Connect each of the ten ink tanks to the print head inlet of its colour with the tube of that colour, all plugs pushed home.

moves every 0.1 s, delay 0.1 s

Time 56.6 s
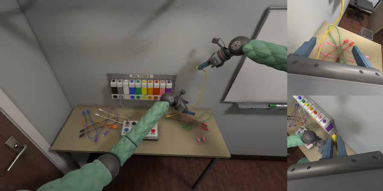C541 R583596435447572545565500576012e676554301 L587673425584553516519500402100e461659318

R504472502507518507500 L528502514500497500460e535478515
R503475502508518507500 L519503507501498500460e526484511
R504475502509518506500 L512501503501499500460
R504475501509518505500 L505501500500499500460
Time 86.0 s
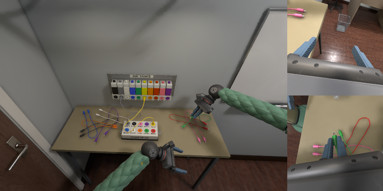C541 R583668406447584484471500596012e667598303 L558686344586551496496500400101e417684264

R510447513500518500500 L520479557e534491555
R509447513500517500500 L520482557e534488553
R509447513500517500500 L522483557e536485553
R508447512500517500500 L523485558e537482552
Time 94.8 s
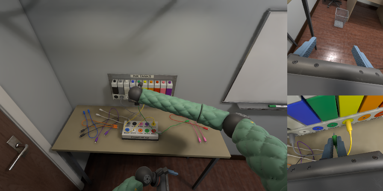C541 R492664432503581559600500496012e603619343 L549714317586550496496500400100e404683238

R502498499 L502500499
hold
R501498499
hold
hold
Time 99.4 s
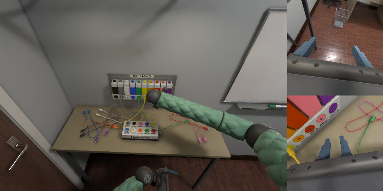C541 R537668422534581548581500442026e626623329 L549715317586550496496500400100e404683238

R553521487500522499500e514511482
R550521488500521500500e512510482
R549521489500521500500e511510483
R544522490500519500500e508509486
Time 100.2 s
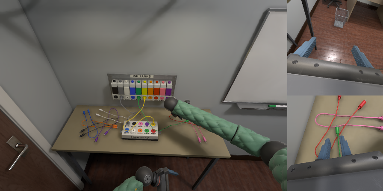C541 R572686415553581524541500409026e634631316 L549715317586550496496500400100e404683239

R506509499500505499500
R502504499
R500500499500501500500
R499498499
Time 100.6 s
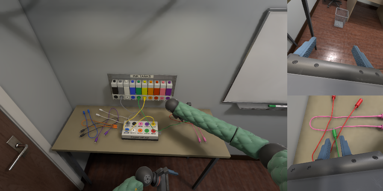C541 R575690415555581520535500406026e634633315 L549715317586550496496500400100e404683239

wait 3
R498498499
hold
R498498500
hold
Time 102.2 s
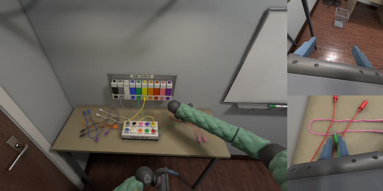C541 R581696418556580522537500407018e635633314 L549715317586550496496500400100e404683239

R502509501
R501506500
R500504499
hold
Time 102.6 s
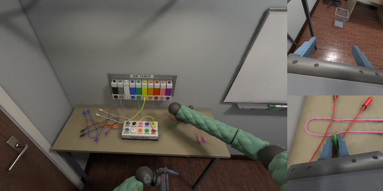C541 R582701418556580522537500407018e634634313 L549715317586550496496500400100e404683239

R499499499
R499499499500500499482
hold
hold
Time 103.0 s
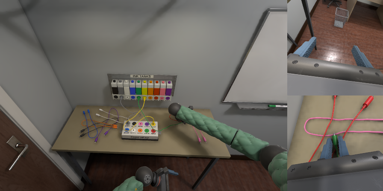C541 R582701418557579522537499407018e634634313 L549715317586550496496500400100e404683239

hold
hold
hold
R497487500501498501500
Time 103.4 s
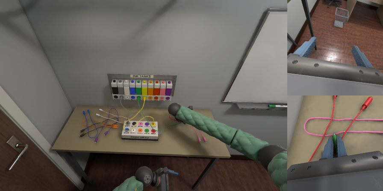C541 R582701418557579522537499407012e634634314 L549715317586550496496500400100e404683239

R494476500501495501500e506491504
R491470500500489501500e511486504
R487470501499482501500e514484502
R483470501498476502500e516483501
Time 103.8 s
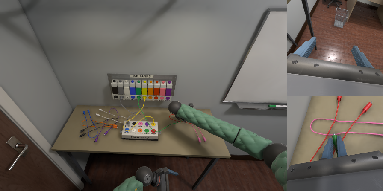C541 R580692419553580529548500412012e639629313 L549715317586550496496500400100e404683238

R480471501497474503500e515482501
R477471502497473503500e514482502
R476472502496473503500e512482503
R474474501496473503500e510483504
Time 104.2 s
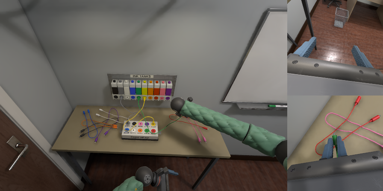C541 R572682420538582542574499433012e645623313 L549715317586550496496500400100e404683239

R474475500495474503500
R473475500494474503500
R472476499493473503500
R473477499493473502500
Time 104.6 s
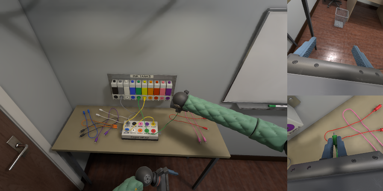C541 R560671420514588546596499472012e649614316 L549715317586550496496500400100e404683239

R473479498493474501500e498483514
R471479497492474500500e495482517
R471479496492474500500
R471481495491474499500
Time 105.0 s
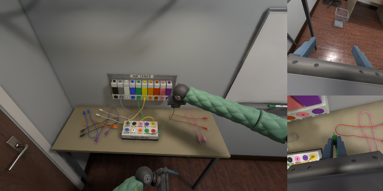C541 R548662420497592538599499510012e648607321 L549715317586550496496500400100e404683239

R471482495491475498500
R470483495491474496500
R471484495491474495500
R471485494491475495500
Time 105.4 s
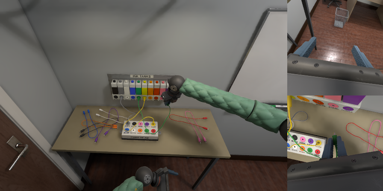C541 R537656418489597523588499547012e642602330 L549715317586550496496500400100e404683239

R472487493491475494500e473487527
R471489491492475493500e471485528
R472490491492475491500e468487527
R473493489493475490500e466491525
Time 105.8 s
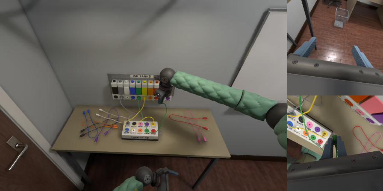C541 R525651415492599507566500575012e631596340 L549715317586550496496500400100e404683238

R473496488493475490500e464490525
R474500486494476489500
R477503486496477488500
R480507484497476488500
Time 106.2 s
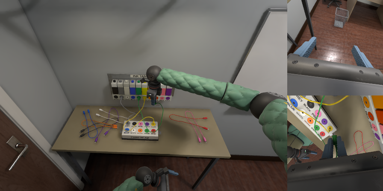C541 R515651410507600497534500594012e618592349 L549715317586550496496500400100e405683238

R483509483497476487500
R487513482498477486500
R490516482500476486500
R493517482501476486500
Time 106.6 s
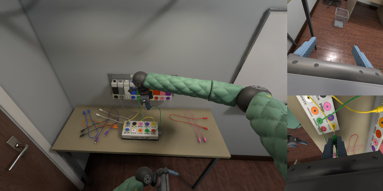C541 R508656403527596500500500600012e608589355 L550715316586550496496500400100e405683238

R495517483502477486500e478492510
R498518484503478486500
R499518485505477486500
R500519486506477486500
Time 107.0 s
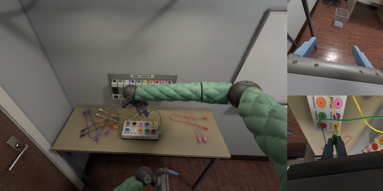C541 R507663398542590513470500595012e602586358 L550715317586550496496500400100e405683238

R500518487507477487500
R501518488508478487500
R501518488509478488500
R501517490510480489500
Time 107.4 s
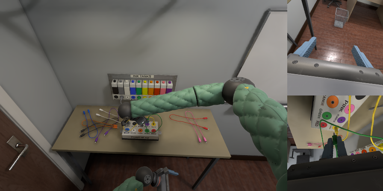C541 R507673392551576541437500578012e594584361 L550715317586550496496500400100e405683238

R501515492510482491500
R500513493508484493500e487495504
R500509495506488495500
R500506496505492496500
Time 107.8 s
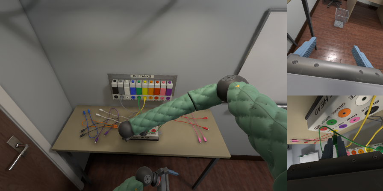C541 R507679389546563563419500559012e589581362 L550715317587550496496500400100e405683238

R499504497503495498500
R500502498502497499500
hold
hold
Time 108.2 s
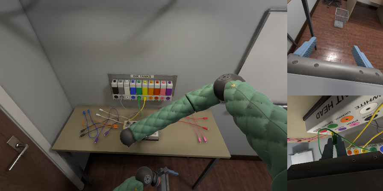C541 R507681389543558569415500553012e588582363 L550715317587550496496500400100e405683238

hold
hold
hold
R502499499
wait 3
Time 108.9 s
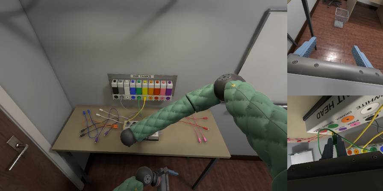C541 R507681389543558569415500553012e588582362 L550715317586550496496500400100e405683238

R500503499499500500500
R500507499498500501500
R500508499
R501506499
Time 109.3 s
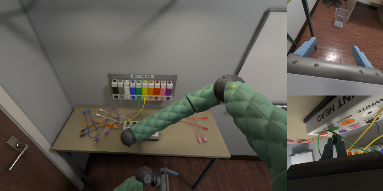C541 R507684389543560567415501553012e589583362 L550715317586550496496500400100e405683238

R500505499
R500505499
R501506499499500500500
R501508498498500501500
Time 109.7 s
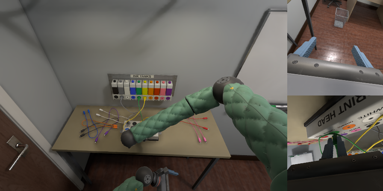C541 R507686389543560567415501553012e588585362 L550715317586550496496500400100e405683238

hold
R502505498
hold
hold
R502507498
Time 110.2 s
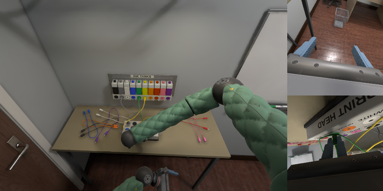C541 R507687389543560567415500553012e588586362 L550715317587550496496500400100e405683239

R502509498497500501500
hold
hold
R502503498499500500500
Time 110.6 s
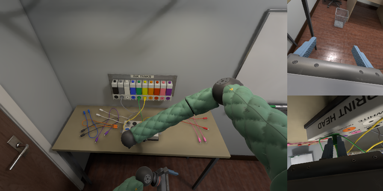C541 R507688390543560567415501553012e588586362 L550715317587550496496500400100e405683239

R502499498500500500500
hold
R502498499500501500510
R502498498500501499508
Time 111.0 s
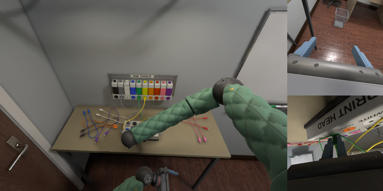C541 R507687389543560567416500554016e588586361 L550715317587550496496500400100e405683238

hold
hold
R500498499
R500490500
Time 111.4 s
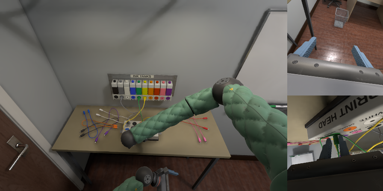C541 R507687389544560567416501554020e588586362 L550715317586550496496500400100e405683238

R501482500
R502480501
R502483502e505488502
R502489502e502491502
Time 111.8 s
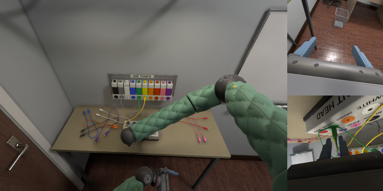C541 R507680389544560567416501554020e590581362 L550715317587550496496500400100e405683238

R502495503
hold
R501499500
R501499499500500500489
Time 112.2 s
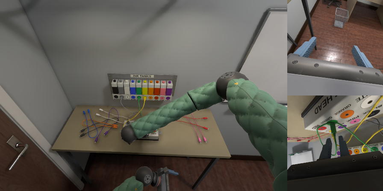C541 R508679390544560567416501554020e590580363 L550714317586550496496500400100e405683238

hold
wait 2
R500499499
R500502499
R500506499
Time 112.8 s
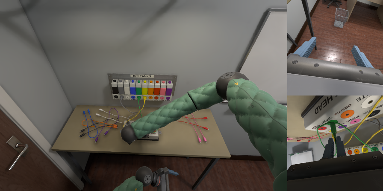C541 R508679390544560567416501554009e590580363 L550714317586550496496500400100e405683238

R501510498499500501500
R501512498
R501512498498500502500
R502515498
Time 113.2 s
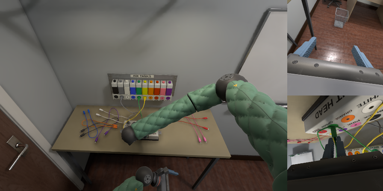C541 R508682391543560567416501554009e590582363 L550714317586550496496500400100e405683239

hold
hold
R502515499
hold
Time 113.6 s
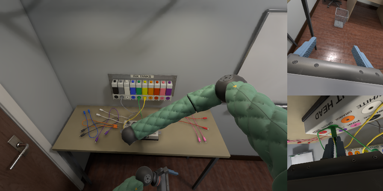C540 R508682392543560567416500554009e590583364 L550715318586550496496500400100e405683241

hold
R503516498
R503517498496499502500
hold
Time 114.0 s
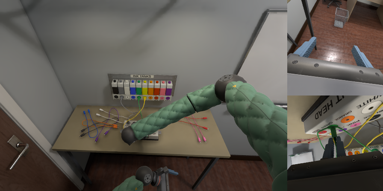C540 R508682392543560568416500554009e590582364 L550715318586550496496500400100e405683241

hold
R503519498
R503520498495500502500
hold
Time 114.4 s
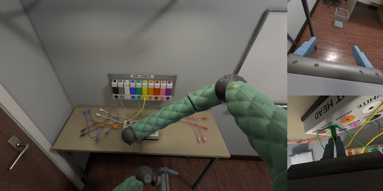C540 R508682392543559568416500554009e590582364 L550715318586550496496500400100e405683241

hold
hold
R502510498497500501500
R502501498498500500500
R502499498498500500500
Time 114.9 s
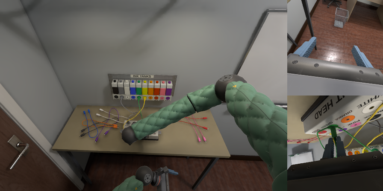C540 R508682392544559568416500554009e589582364 L550715318586550496496500400100e405684240

R502499498498500501517
hold
hold
hold
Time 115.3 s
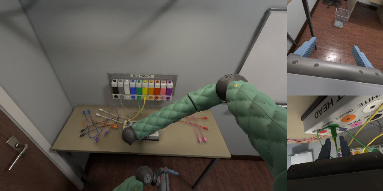C541 R509682390543560567416501554026e591582362 L550714317586550496496500400100e405683238

R500498498
R497493494
R494486490e496493502
R493482488499499500500
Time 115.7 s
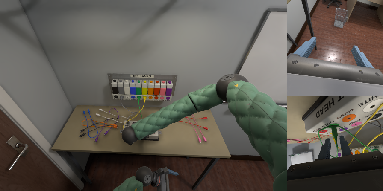C541 R508680389543561567416501554026e590580362 L550714317586550496496500400100e405683238

R493482486498497501500
R491491480495496503500
R490500476493495504500
R493508483494495504500
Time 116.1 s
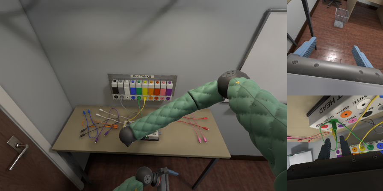C541 R504676382538565565413501550026e591579363 L550715317587550496496500400100e405683238

R497510493497497503500
R500507499499499501500
hold
hold
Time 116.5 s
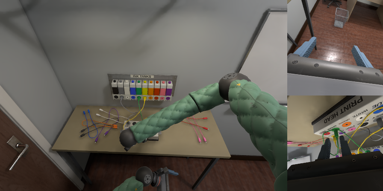C541 R502679379534569564411501546026e592580362 L550715317586550496496500400100e405683238

hold
R504501506498500501500
R508503514497500502500
R510507518496500503500
